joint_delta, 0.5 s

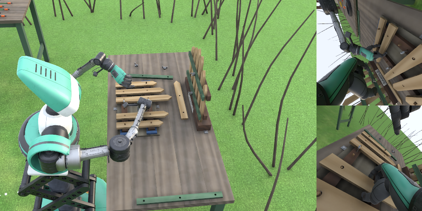R joints 95 -4 -92 67 100 -52 -23, 464 232 48, 0 0 -100, 2 100 0, 33, tips 15 14 124, 15 79 125, 7 44 68, -10 41 62, -21 39 57. L joints -12 51 52 140 83 -77 -77, 414 354 203, 77 30 -57, -23 96 18, 35, tips 15 -12 124, 15 -81 125, 6 -43 74, -10 -40 66, -21 -39 60. Torso joints 219. Base. Camera 397 -1059 1405, 9 70 -70, 99 -10 2

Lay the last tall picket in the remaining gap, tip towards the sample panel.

R546525538535510456522501t501500500i500500500m500500505r500500504l500500502 L501508494498496502512501t500500500i500500500m500500500r500500500l500500500 B500500500
